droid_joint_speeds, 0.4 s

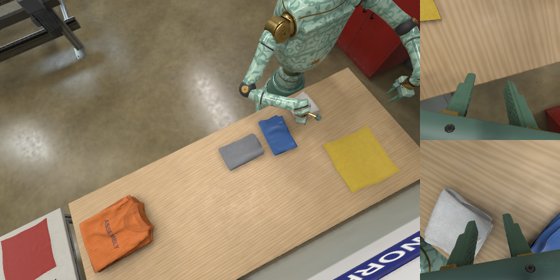R joints 24 45 -34 112 95 -100 29, 393 -207 917, 4 38 -92, 67 -69 -25, 36. L joints 58 39 -57 76 107 -110 -54, 510 269 929, -8 -15 -99, -87 49 0, 41. Torso joints 409. Base. Camera 741 -858 2189, -36 8 -93, 44 89 -9

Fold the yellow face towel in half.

[0.23, -0.17, -0.13, -0.15, -0.20, -0.14, -0.50, 0.65, 0.06, -0.19, -0.03, -0.20, -0.04, -0.02, -0.11, 0.63, 0.000, 0.000, 0.000, 0.000]
